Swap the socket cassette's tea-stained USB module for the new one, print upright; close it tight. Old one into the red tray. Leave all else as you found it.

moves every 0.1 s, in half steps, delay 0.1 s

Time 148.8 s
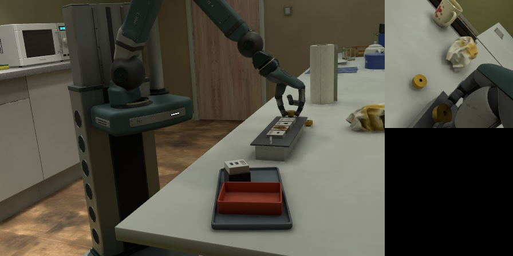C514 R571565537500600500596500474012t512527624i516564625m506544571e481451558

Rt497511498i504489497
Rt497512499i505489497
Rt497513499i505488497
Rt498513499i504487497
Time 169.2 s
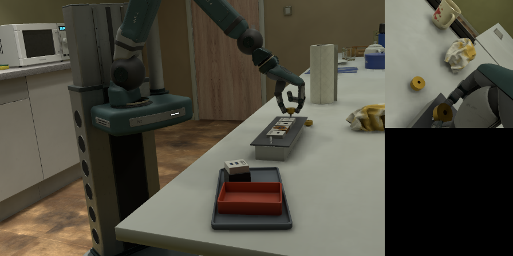C514 R571562537500600500596500474012t515527624i516565625m506544568e478450558

R500476500
hold
Rm500500497
R500500500
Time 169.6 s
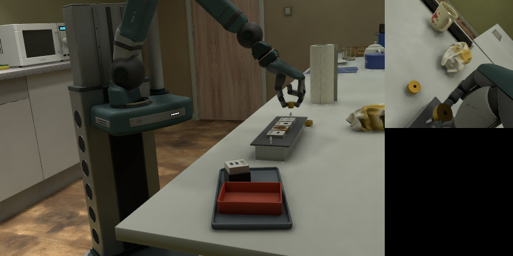C514 R571558537500600500596500474012t515528624i516565625m506544566e476450559

hold
R500498504t501509498i501492498m500501499
R501500517500496500500t500510498i501491498
R502502534500492500500i501490498
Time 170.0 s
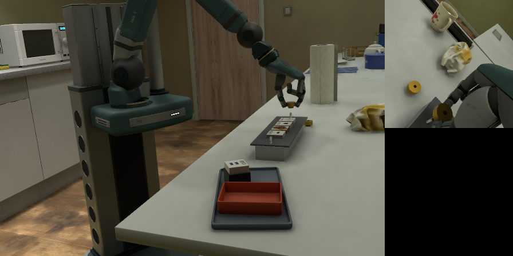C514 R571558537500600500597500474012t515528624i515565625m506544563e476450559

R504504557500488500500
R506510570500484500500
R506524570500484500500
R504540557500488500500
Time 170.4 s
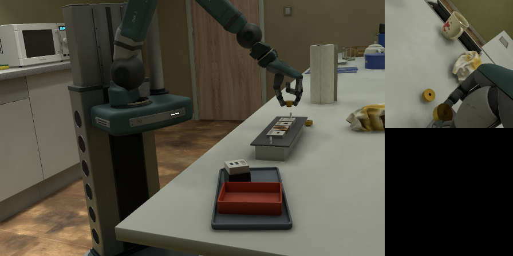C514 R572561550500600500599500484012t515528624i515565625m506545563e477450562

R502554534
R502560515
R501554506
R501540503500500500500
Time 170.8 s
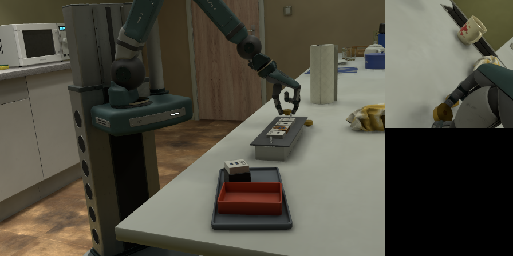C514 R572571554500600500599500487012t515528624i515565625m506545563e485453562

R499528502
R500518500
hold
hold
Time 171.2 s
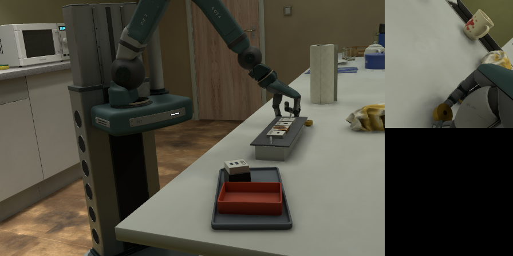C514 R572576555500600500599500487012t515528624i515565625m506545563e488455562

R498502499i501491498
Rt501504499i501496499
Rt500499500i500501500
R500502500500500500500t500497500i500503500
Rt500496500i500505500
Rt500489500i500512500m500499504
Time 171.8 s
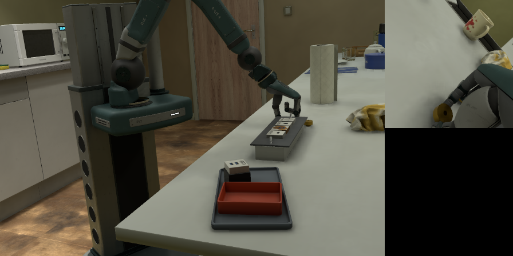C514 R572576555500600500599500487016t515525624i515567625m506545563e488455562

Rt500488500i500513500m500500506
Rt500488500i500513500m500500506
Rt500495500i500509500m500500506
Rt500501500m500499505
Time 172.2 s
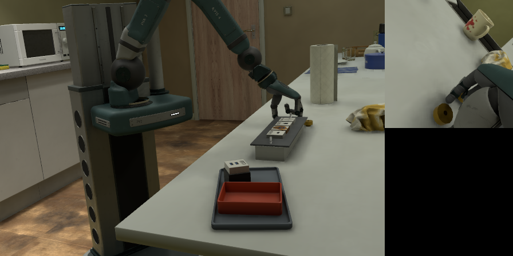C514 R572576555500600500599500487034t515513624i515581625m506544570e488455562

Ri500504500m500499505
Rt500507500i500496500m500500502
Rt501510499i501490500m500500499
Rt501512498i501486499m500500497
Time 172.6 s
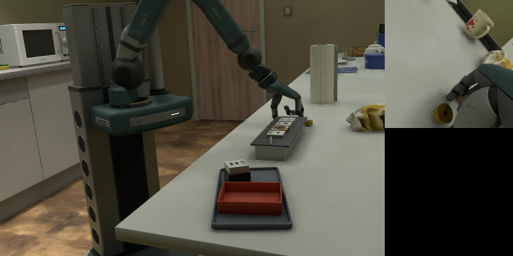C514 R572576555500600500599500487025t515520624i516577625m506544573e488455562

Rm500500497
Rt499493500i499503500m500500502
R498486499t499478501i499521500
R498466499t499467501i499538498
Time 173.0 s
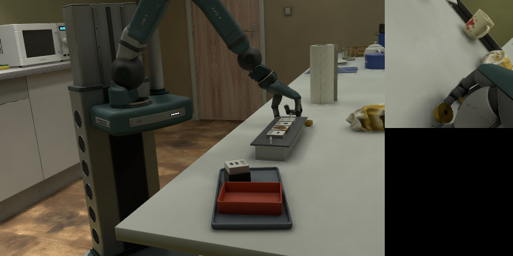C514 R572575555500600500599500487028t515518624i515578625m506543573e488455562

R499440497t500474500i500528498
R499422494t500483499
R490428468498506496500i500501500
R480452431495512492500i500499501
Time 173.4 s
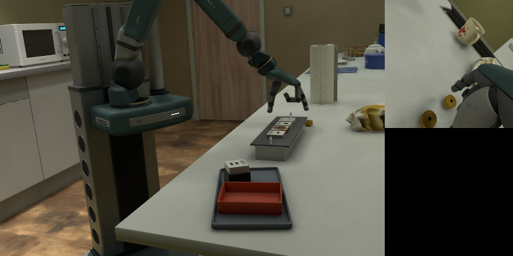C514 R572562552501600499599499486069t515490624i515606623m506544574e478450563

R472480402494516491500
R470494391492518490500
R468500385490520489500
R466500382489520491500
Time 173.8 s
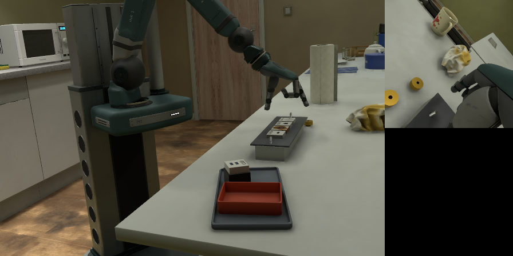C514 R566559532508600494596491474069t515490624i515604624m506544574e473448559

R467500384489520491500
R467502392489518491500
R474502410490514494500
R481500433493510496500
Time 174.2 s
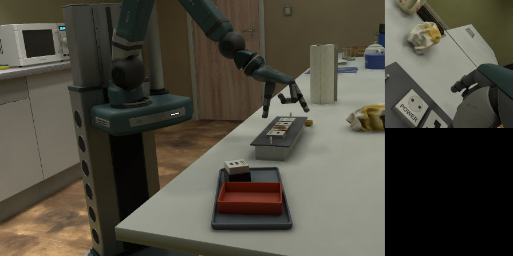C514 R560559511512598486591484463069t515490624i515604624m506544574e472449554

R489500462497506498500
R492500483
R497500493
hold
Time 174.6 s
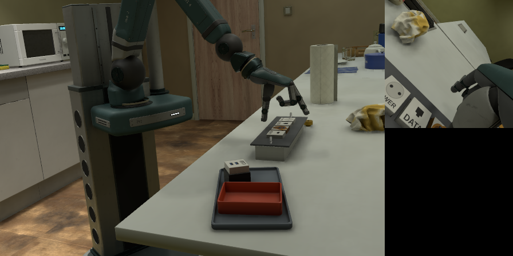C514 R559559506512598484590482460069t515490624i515604624m506544574e472449553

hold
R500500500500500500500
Rt500499500
Rt501495499i501506498m499502508
Rt498486493i503515492m498516527
Rt500479488i505520488m498554540
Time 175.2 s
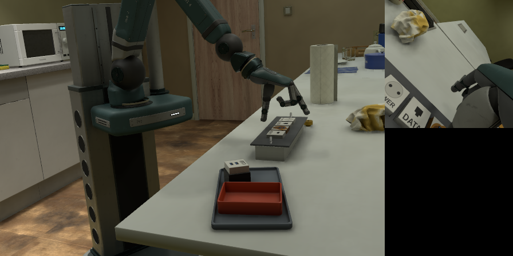C514 R559559506512598484590482460077t515486622i516610622m506546584e472449553

Rt502478485i505519486m498576528
Rt502486489i504514488m500572507
Rt504493493i502508492
Rt503498497
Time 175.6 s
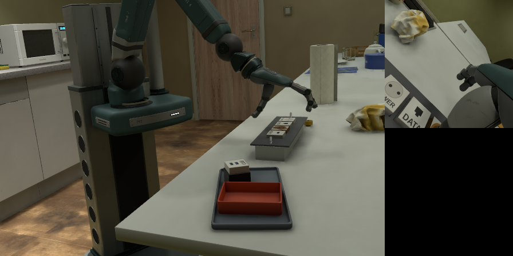C514 R559559506512598484590482460096t516464608i521629608m504626611e472449553

hold
hold
R498514499t497506504i500491507m500492507
R498528499t496512509i500488510m500489510
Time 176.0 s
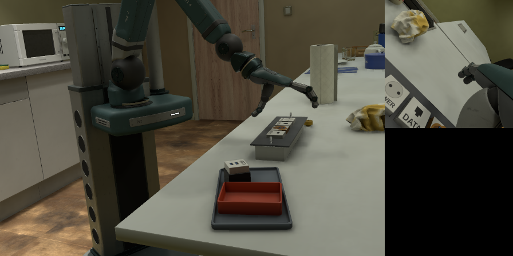C514 R559560506512598484590482460096t518464607i521629608m504629610e472449552

R498542499t497512509i500488509m500488509
R497546501t499510507i500488509m500488509
R497544501t500506504i500494505m500494504
R500536500t500504502i500495503m500495503
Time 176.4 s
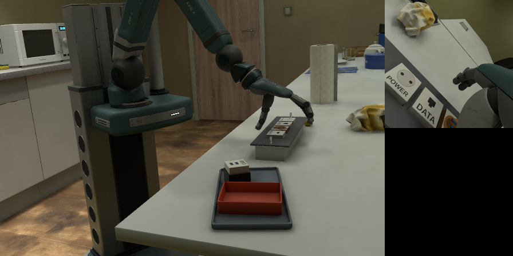C514 R559569506512598484590482460096t515477617i521615620m504614621e478452549

R500530500t500504502i500495502m500496502
R500524500t500504503
R499516502t500501501i500496502m500498501
Rt500500499i500493503m500497501
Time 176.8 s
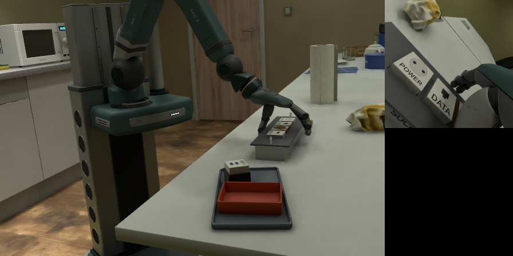C514 R559574506512598484590482460096t515481620i521610622m505611623e482454547

R500500500t500497498i500500501m499500500
Rt500506503i500497502m500494502
Rt500511505i500490502m500489502
Rt500513505i500487502m500489502
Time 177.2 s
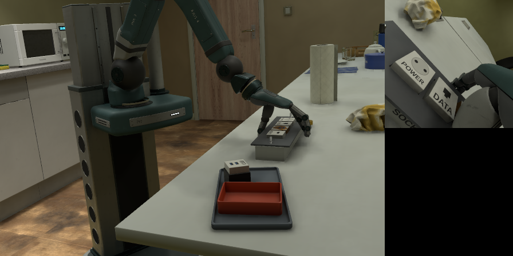C514 R558574506512598484590482460096t515484621i521602625m504603625e482454547

Rt500500499m500489501
Rt500502500i500499500m499500500
Rt500510503i500496502m500499500
Rt500520505i500492502m500498500
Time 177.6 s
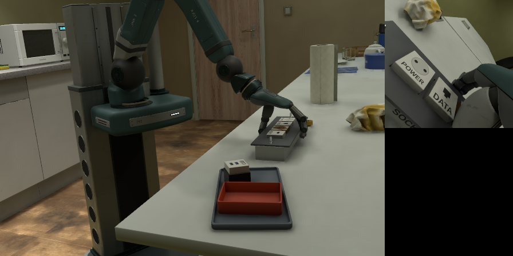C514 R559574506512598484590482460096t515485621i521599625m504598625e482454547

Rt500524505i500486502m500494500
Rt500521504
Ri499485502
R500502500i499484502
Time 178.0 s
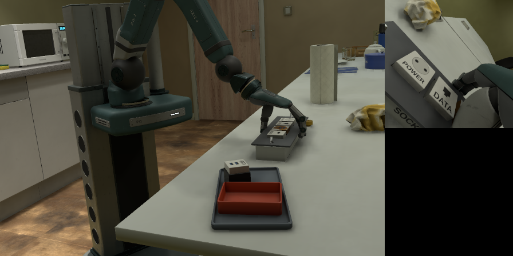C514 R558574506513598484590482460089t515492623i521599625m504594625e482454547

R498500499502502501500
Rt501516503
R498500499
hold
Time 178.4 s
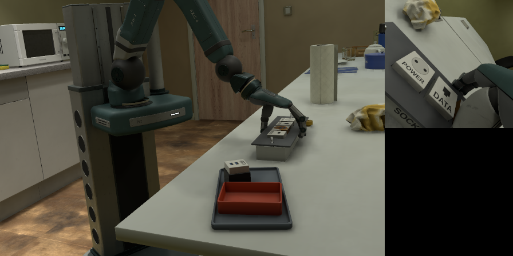C514 R558573507513598485590482460089t515492624i521599625m504595625e481454547

hold
R498494499500500500500
R498486499
R498478499
R500476500
R500474500
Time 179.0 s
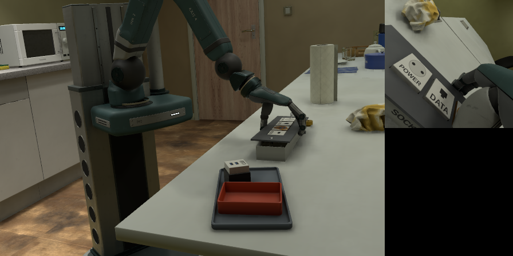C514 R558571507513598484590482460089t515493624i521598625m504595625e479452549

R500472500t501514503
R498468499
R500468500
R500478500
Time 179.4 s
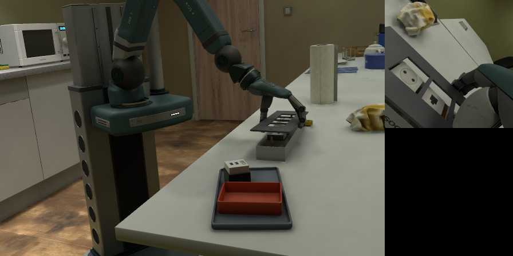C514 R558565506513598484590482460090t515491624i521598625m504595625e475450551

hold
hold
hold
R503498514499496502500
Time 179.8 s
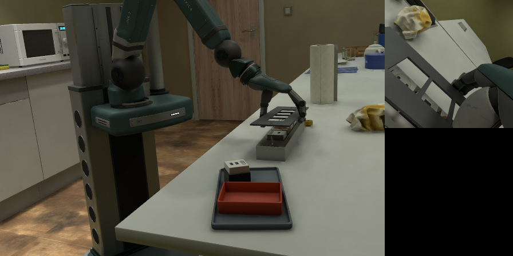C514 R558563506513598484590482460090t515491624i521598625m504595625e474450552

R508498529498490503500
R511498550495484504500
R516498569495478504500
R519498586494472506500
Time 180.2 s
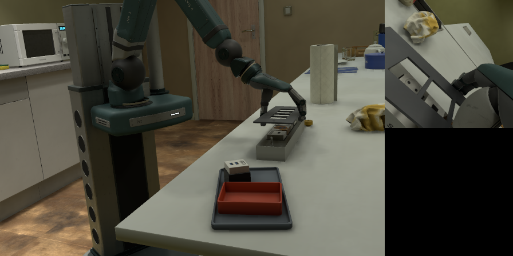C514 R560563513512598483593483468090t515491624i521598625m504595625e474449554

R525498596493468507500
R526498601491464506500t500515503
R525498603491464506500
R524498605491464506500
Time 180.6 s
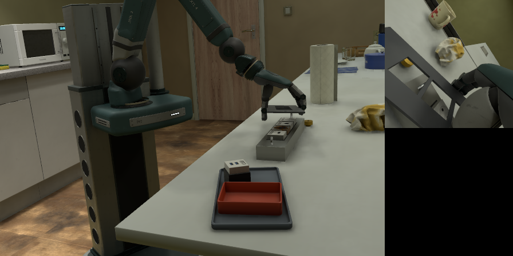C514 R564563532512597480599486491090t515491624i521598625m504595625e474449559

R525500603492466505500
R521508591493470503500
R516520572495476504500
R509536546498486503500
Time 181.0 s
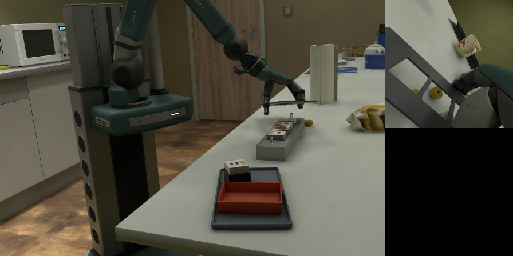C514 R568564550513596477599490514090t515491624i521598625m504595625e477449563

R505546522
R501542510
R500530504t499514503i499483503m501497501
R499520502
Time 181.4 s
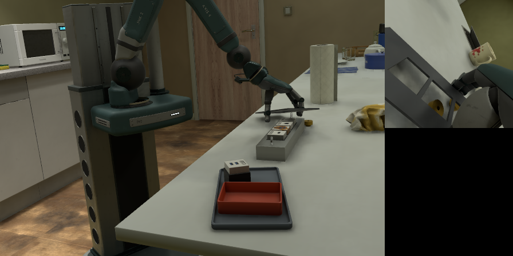C514 R569573554513597477598491518091t515491624i521599625m504595626e484452563

R500516500
hold
hold
Rt502515503i500482502m500498500
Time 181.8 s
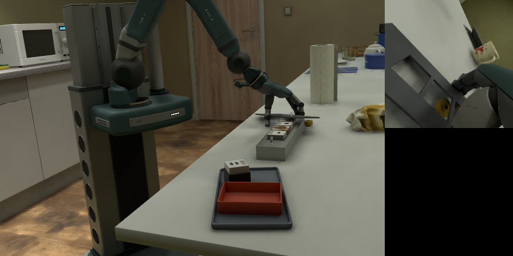C514 R570575554513596477598491518092t513490623i521599626m505595626e485453563

hold
R500498500500500500500
Rt502514503i499484502
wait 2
R499500497t501512503i499486502
Rt500505501i500494501m500499500
